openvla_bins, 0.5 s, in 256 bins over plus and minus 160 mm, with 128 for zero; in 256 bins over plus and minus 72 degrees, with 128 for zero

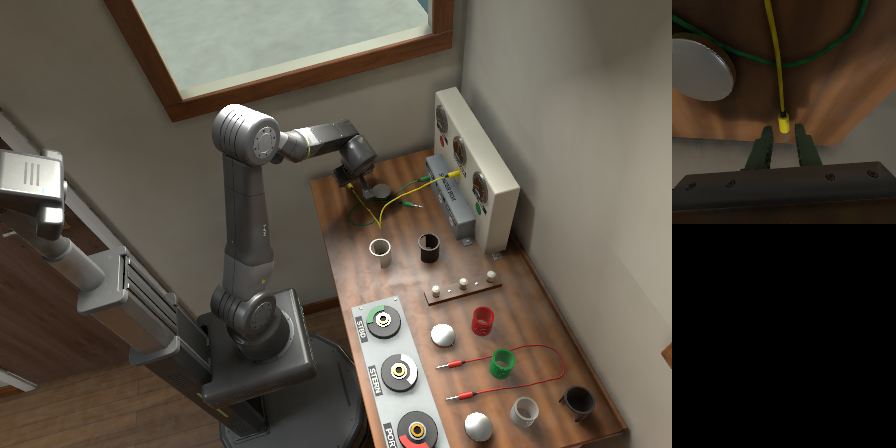R 41 -131 1407, -8 21 97, -87 45 -17, 26. Camera 1940, -16 -60 -79

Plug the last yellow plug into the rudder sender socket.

128 133 139 130 127 128 61
